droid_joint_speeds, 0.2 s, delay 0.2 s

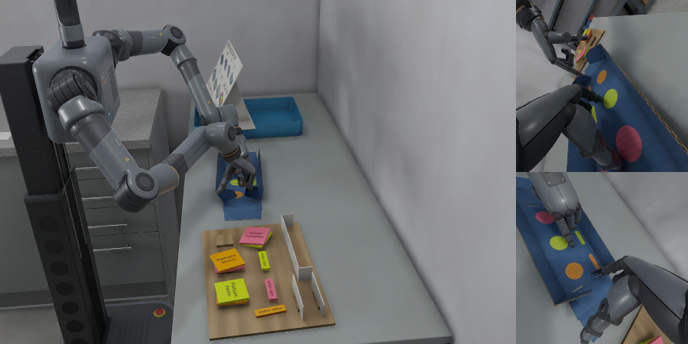R joints 29 37 -54 111 31 -78 42, 486 -60 66, -26 -10 -96, 89 37 -28, 71, tips 17 -13 122, 29 105 124, 6 44 75, -13 40 67. L joints 66 64 -107 106 73 -6 -30, 521 147 15, 31 1 -95, -7 100 -1, 71, tips 17 12 121, 29 -108 123, 6 -44 75, -13 -40 67. Torso joints 769. Base. Camera 454 -1511 909, 6 88 -47, 100 -9 -3

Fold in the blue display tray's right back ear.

[0.10, -0.12, -0.02, -0.19, 0.01, 0.03, -0.02, 0.26, 0.000, 0.000, 0.000, 0.000, 0.000, 0.000, 0.000, 0.000, 0.000, 0.000, 0.000, 0.000, 0.00, 0.00, 0.00, 0.00, 0.01, 0.00, 0.00, 0.41, 0.000, 0.000, 0.000, 0.000, 0.000, 0.000, 0.000, 0.000, 0.000, 0.000, 0.000, 0.000, 0.000, 0.000, 0.000, 0.00]
